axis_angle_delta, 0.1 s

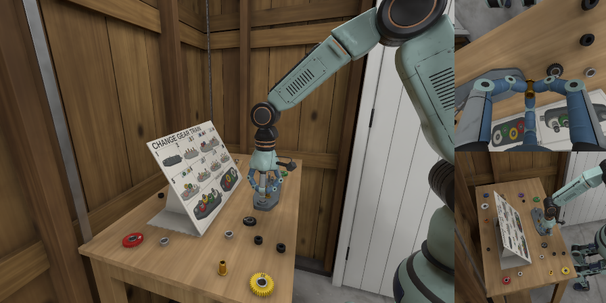R 401 95 78, 0 1 -100, 55 84 0, 11, tips 0 -14 132, 11 7 132, -12 6 132. Base. Camera 84 626 404, 63 -72 -29, -76 -65 -2

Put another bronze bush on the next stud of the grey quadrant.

position: 1.6 -4.3 0.6; rotation: -0.98 -0.20 -0.08 0.4; gripper: 0.0; thumb: 0.0 0.4 -0.2; index: -0.8 -0.4 -0.6; middle: 0.8 -0.4 -0.5
